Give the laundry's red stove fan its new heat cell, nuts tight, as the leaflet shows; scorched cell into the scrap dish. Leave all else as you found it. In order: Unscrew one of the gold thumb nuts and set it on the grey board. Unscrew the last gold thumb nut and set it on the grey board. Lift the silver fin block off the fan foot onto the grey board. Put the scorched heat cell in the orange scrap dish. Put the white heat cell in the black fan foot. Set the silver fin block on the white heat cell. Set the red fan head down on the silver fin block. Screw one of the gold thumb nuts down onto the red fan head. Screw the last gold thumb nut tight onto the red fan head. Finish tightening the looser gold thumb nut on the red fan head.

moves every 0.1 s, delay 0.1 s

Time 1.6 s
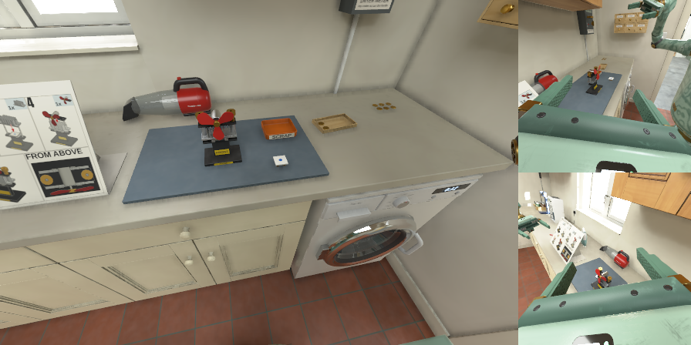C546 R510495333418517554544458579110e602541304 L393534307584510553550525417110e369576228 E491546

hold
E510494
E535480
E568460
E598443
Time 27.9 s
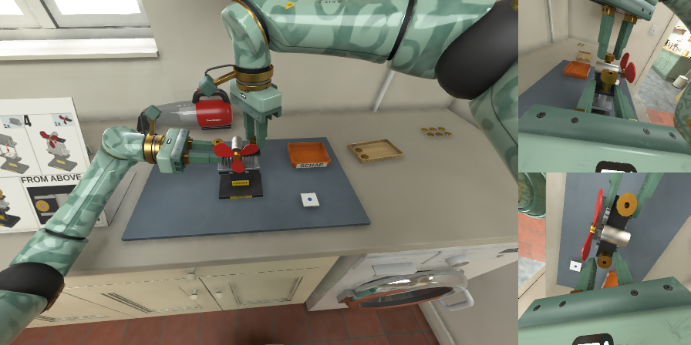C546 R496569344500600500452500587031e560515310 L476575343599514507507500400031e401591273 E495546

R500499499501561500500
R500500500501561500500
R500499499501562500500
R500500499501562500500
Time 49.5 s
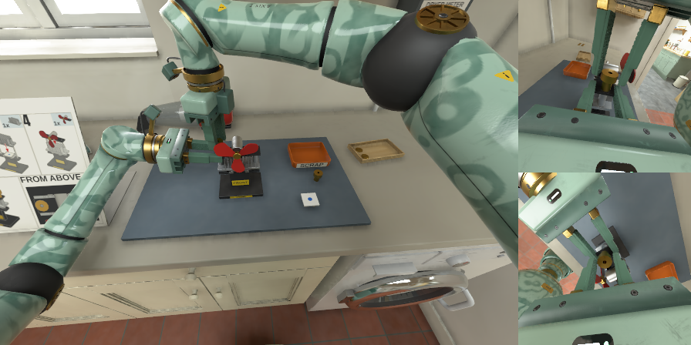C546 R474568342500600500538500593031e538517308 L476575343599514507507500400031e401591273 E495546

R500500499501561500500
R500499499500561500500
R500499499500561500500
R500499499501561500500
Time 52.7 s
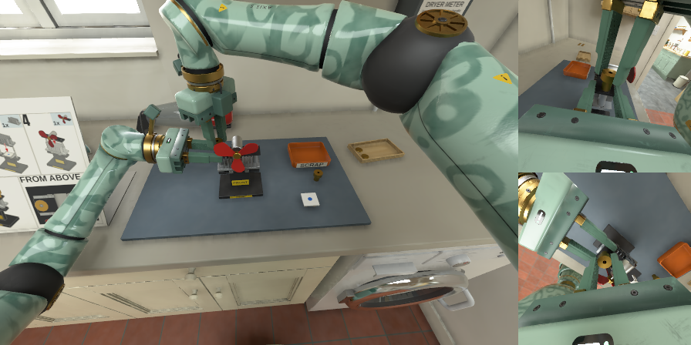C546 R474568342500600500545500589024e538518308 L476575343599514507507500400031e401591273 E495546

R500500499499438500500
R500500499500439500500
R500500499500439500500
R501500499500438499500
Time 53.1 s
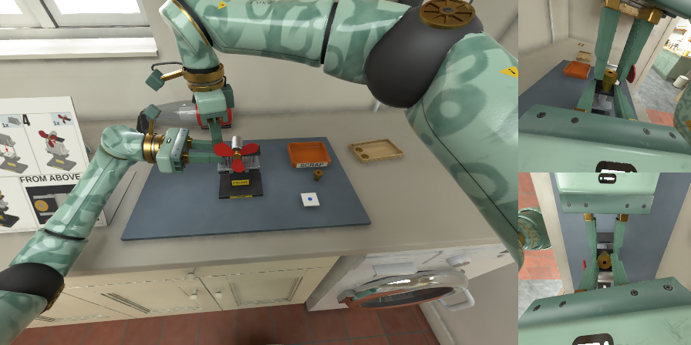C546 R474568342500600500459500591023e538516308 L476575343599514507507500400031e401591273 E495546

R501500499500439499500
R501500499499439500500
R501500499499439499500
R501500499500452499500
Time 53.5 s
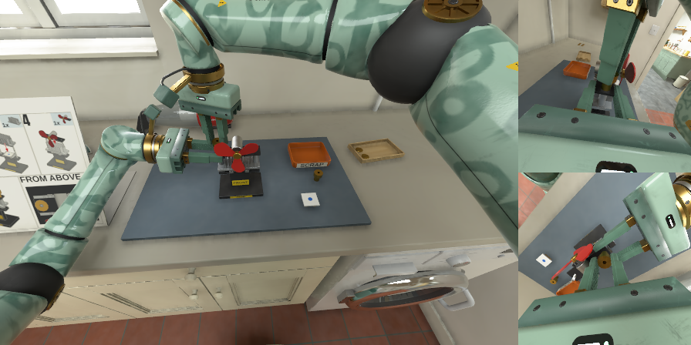C546 R474568342499600500403499525023e538514307 L476575343599514507507500400031e402591273 E495546

R501500499500476500500
hold
hold
R500499499500500500500
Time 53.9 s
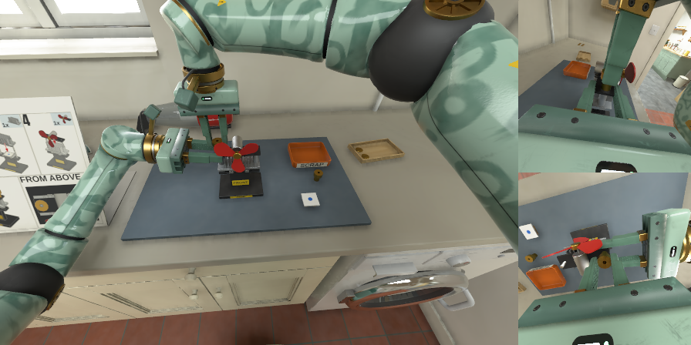C546 R474568342499600500400499492023e538514307 L476575343599514507507500400031e401591273 E495546

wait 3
R501500499500507500510
R501500499500517499508
R501500499500535499500
R500499500500551500500
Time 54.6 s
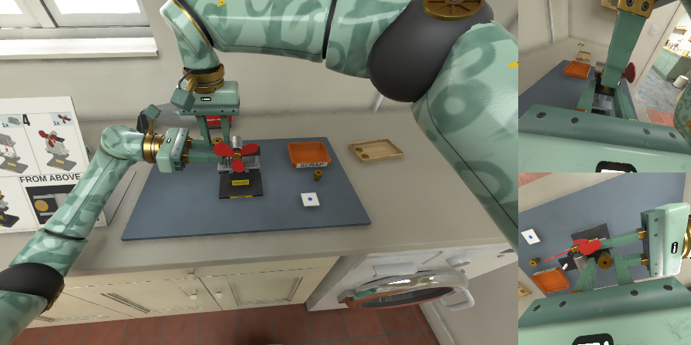C546 R474568342500600500400500503031e538514307 L476575343599514507507500400031e401591273 E495546

R500499500501559501500
R500499500501562500500
R500500499500562500500
R500500499500562500500
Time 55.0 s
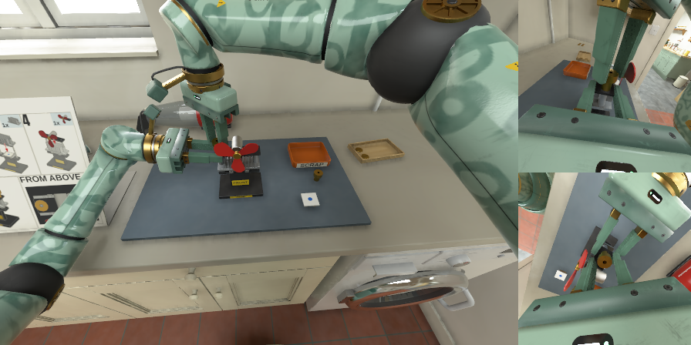C546 R474568342500600500433500574031e538514307 L476575343599514507507500400031e401591273 E495546

R501499499501562500500
R500499499501561500500
R500500499501561500500
R500500500501562500500
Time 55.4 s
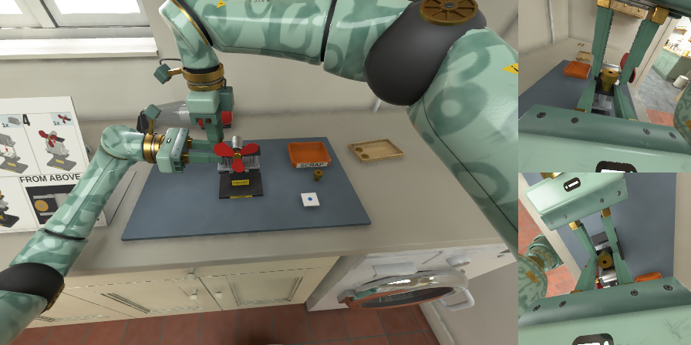C546 R474568342500600500516500599031e538515307 L476575343599514507507500400031e401591273 E495546

R500499500501562500500e501506503
R500499499500562501500
R500500499500561501500
R501500499500561500500
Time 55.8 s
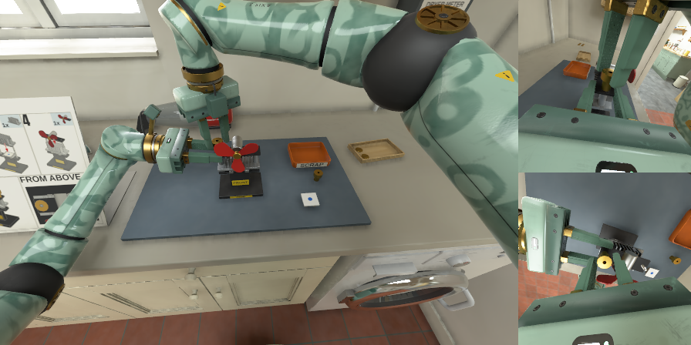C546 R474568342500600500587500549031e538517308 L476575343599514507507500400031e401591273 E495546

R500499499501561499500
R500499499501562500500
R500500499500562500500
R501500500500561500500
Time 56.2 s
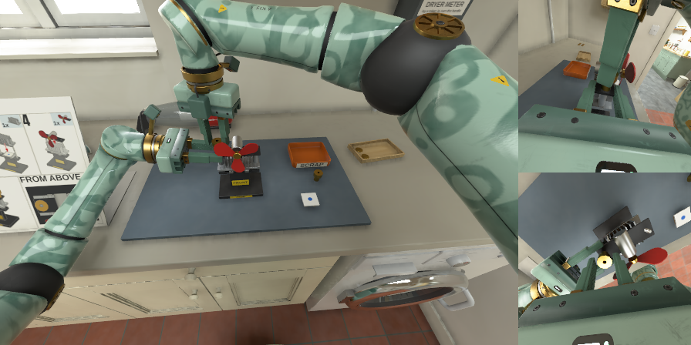C546 R474568342500600500592500462031e538519309 L476575343599514507507500400031e401591273 E495546

R500500500500560500500
R500499499501561500500
R500499499500562500500e500509502
R500499499500562500500
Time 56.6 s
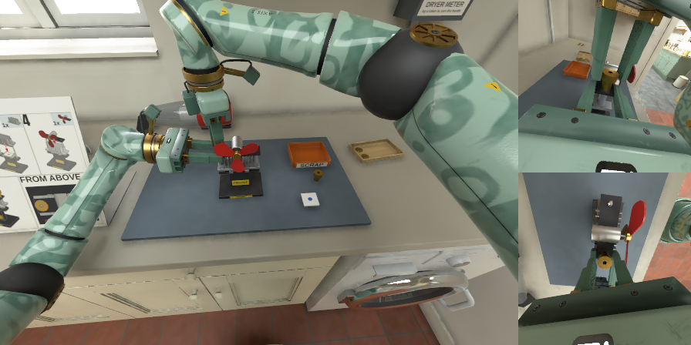C546 R474568342500600500529500404031e538520309 L476575343599514507507500400031e401591273 E495546

R500500499500561500500
R500500499501556500469
R500500499500530500500
R501499499500497500500
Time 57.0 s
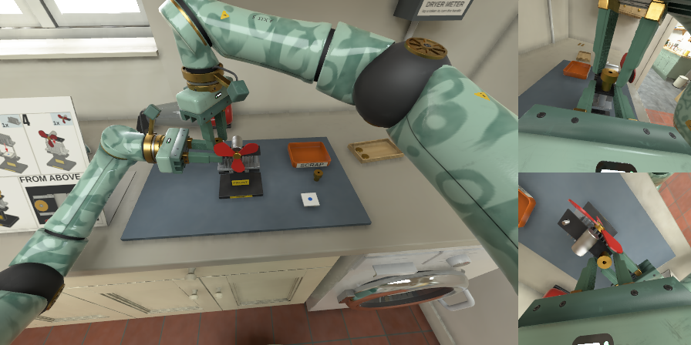C546 R474568342500600500445500417029e538524310 L476575343599514507507500400031e401591273 E495546

R500499499500468500500
R500499499500449500500
R500499499500440500500
R500499499500438500500
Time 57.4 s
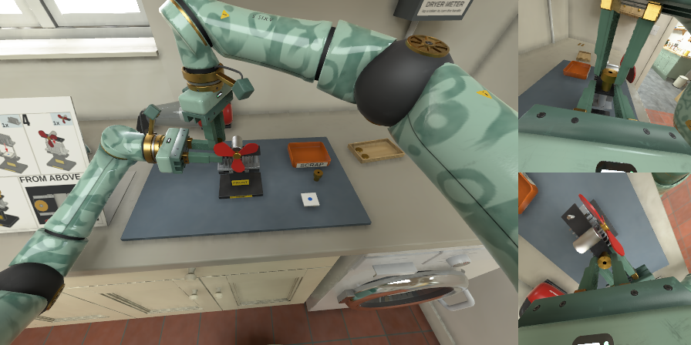C546 R474568342500600500476500403023e538522310 L476575343599514507507500400031e401591273 E495546

R500499499499439500500
R500499499499439499500
R500499499500439499500
R500499499500438500500
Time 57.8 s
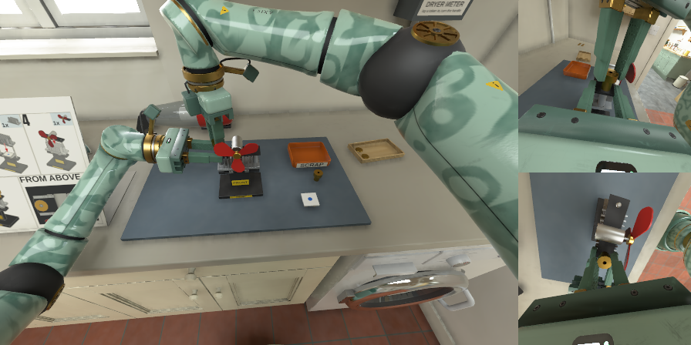C546 R474568342500600500561500420023e538520309 L476575343599514507507500400031e401591273 E495546

R501499499500439500500
R501499499500439500500
R501499499499438499500
R501499499500439499500
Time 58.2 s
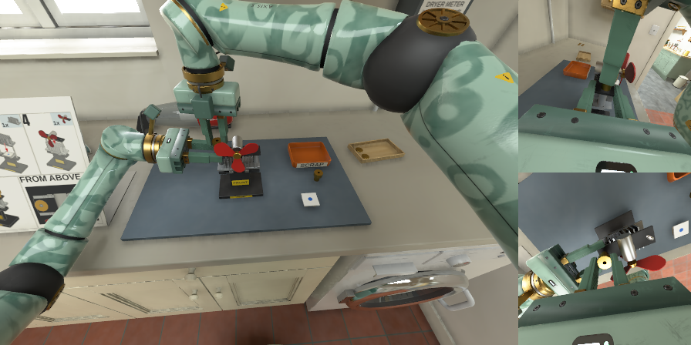C546 R474568342499600500600501499023e539517308 L476575343599514507507500400031e401591273 E495546

R501499499500439500500
R501499499500439500500e500500501
R501499499500439499500
R501499499500439500500
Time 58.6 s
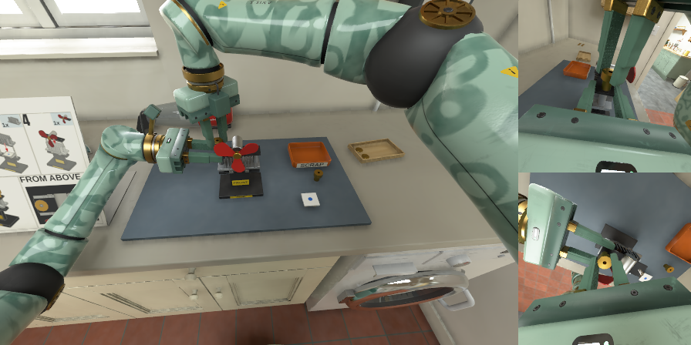C546 R474568342500600500564500577023e538516308 L476575343599514507507500400031e402591273 E495546

R501499499499438500500
R501499499500438499500
R501499499500439499500
R501499499499439499500
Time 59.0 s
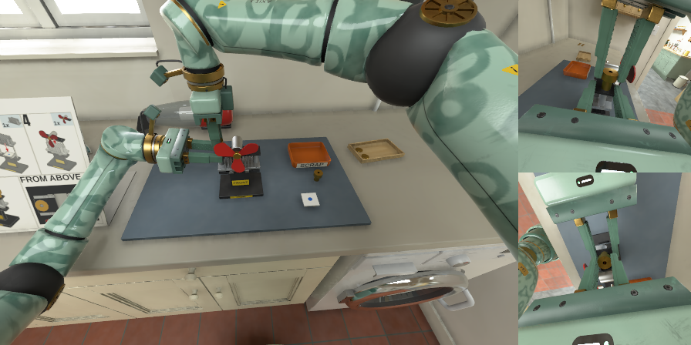C546 R474568342500600500480500598023e538515308 L476575343599514507507500400031e401591273 E495546

R501499500499439500500
R501499500500439500500
R501499500500439499500
R501499499500444499510
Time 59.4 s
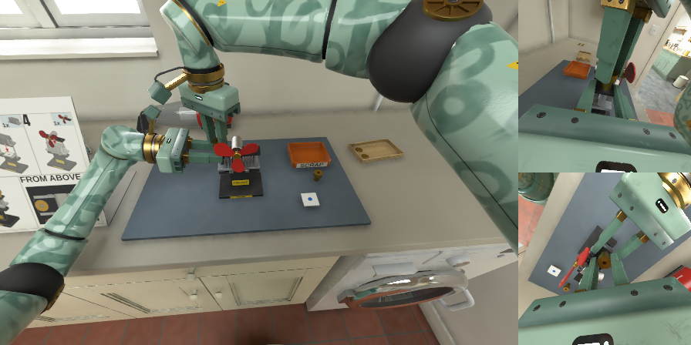C546 R474568342499600500411499546023e538514307 L476575343599514507507500400031e401591273 E495546

R501499499500469499508
R500499499500502500500
R500500499500532500500
R500500499500551500500
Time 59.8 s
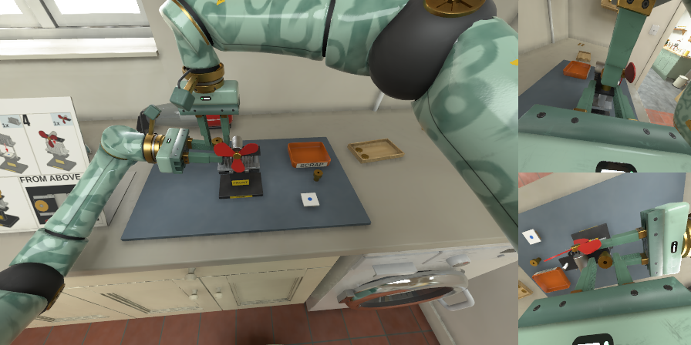C546 R474568342500600500400500503031e538513307 L476575343599514507507500400031e401591273 E495546

R500500499500560500500
R500499499500562500500e499504502
R500499500501562500500
R500499500501561500500
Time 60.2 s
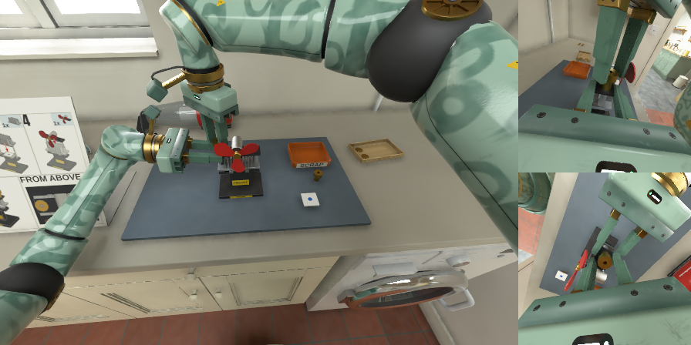C546 R474568342500600500433500575031e538514307 L476575343599514507507500400031e401591273 E495546

R500500499500562500500
R500500499500562500500
R500500499501561500500
R501499499501561500500
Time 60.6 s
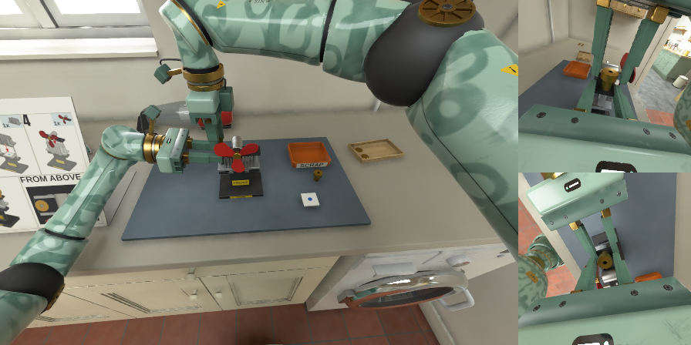C546 R474568342500600499516501599031e538515307 L476575343599514507507500400031e401591273 E495546

R501499499501562500500e501505503
R500499500500562500500
R500500500500561500500
R500500499501562500500
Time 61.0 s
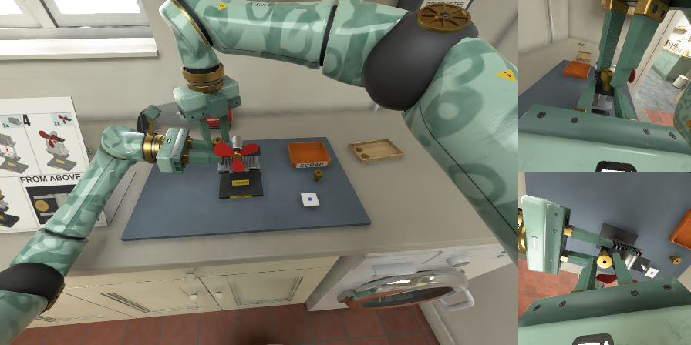C546 R474568342500600500587500549031e538517308 L476575343599514507507500400031e401591273 E495546

R500499499501562500500
R500499499501561500500
R500499499500560500500
R500500499500560500500
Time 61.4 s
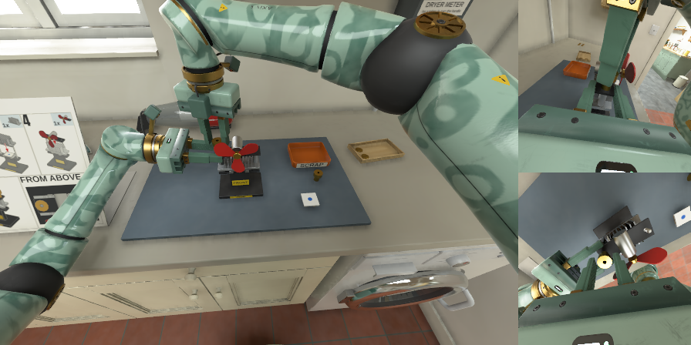C546 R474568342500600500592500462031e538518309 L476575343599514507507500400031e401591273 E495546

R501500499500562500500
R500500499500562500500e501509502
R500499500501561500500
R500499500501561500500
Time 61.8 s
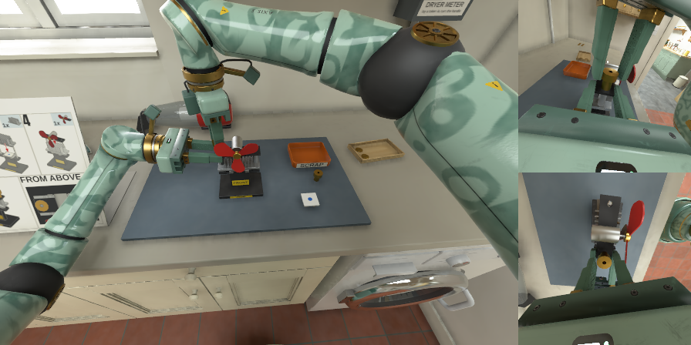C546 R474568342500600500528500404031e538521309 L476575343599514507507500400031e401591273 E495546

R500499499500561500500
R501500499500558500500
R500500499500537500500
R500500499500514500500
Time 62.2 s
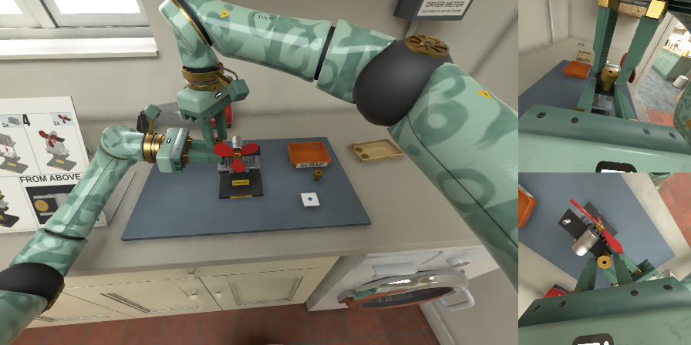C546 R474568342500600500445500417031e538523310 L476575343599514507507500400031e401591273 E495546

R500499499
hold
R500499499500498500469
R500499499500493500500
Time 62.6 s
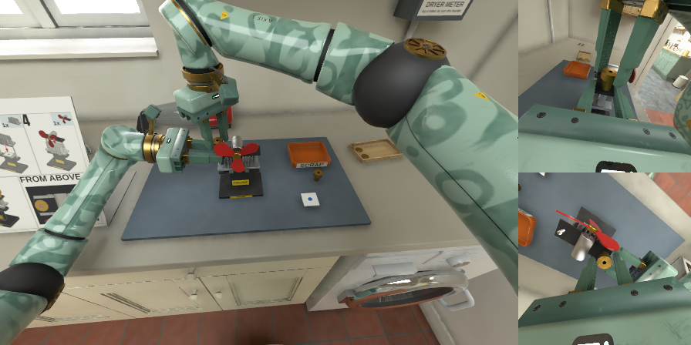C546 R474568342500600500435500424031e538523310 L476575343599514507507500400031e401591273 E495546

R500499499500484500500
R500499499500466500500
R500499499500449500500
R500499499500440500500
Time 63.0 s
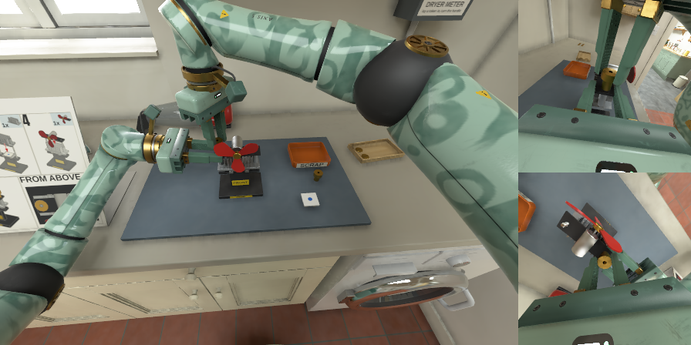C546 R474568342500600500456500410024e538523310 L476575343599514507507500400031e401591273 E495546

R501499499500439500500
R501499499499439500500
R501499499499439500500
R501499499500439500500
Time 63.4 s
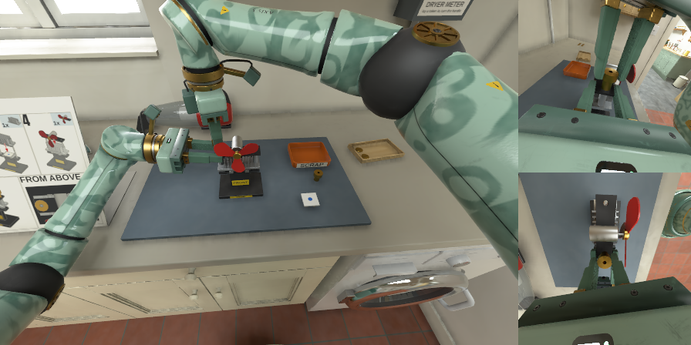C546 R474568342500600500542500409024e539520309 L476575343599514507507500400031e401591273 E495546

R501499499500438499500
R501499499500439499500
R501499499500439500500
R501499499500439500500e499498500
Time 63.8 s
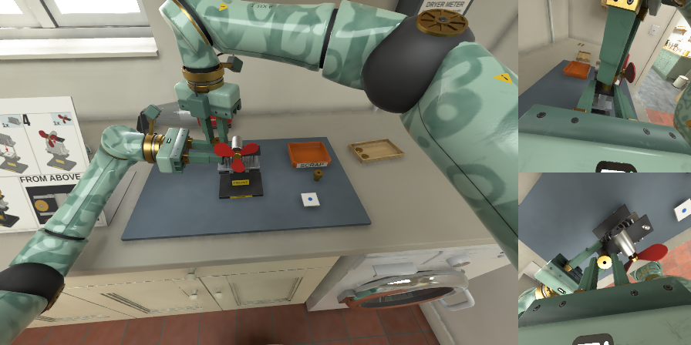C546 R474568342500600500597500476024e538517308 L476575343599514507507500400031e402591273 E495546

R501499499500439499500
R501499499500439499500
R501499499500438500500
R501499499500439500500
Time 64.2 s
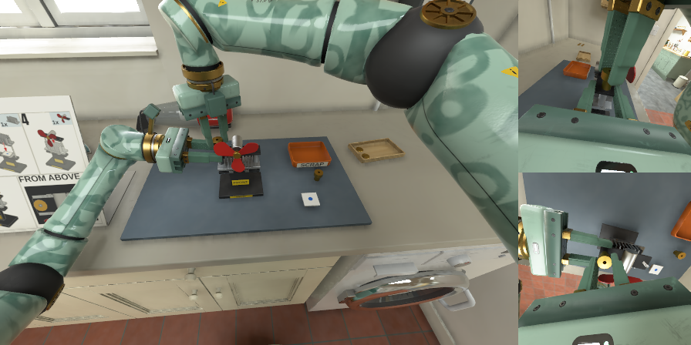C546 R474567342500600500579500561024e538516308 L476574343599514507507500400031e401591273 E495546

R501499499500439499500
R501499499500439499500
R501499499499439500500
R501499499499438500500
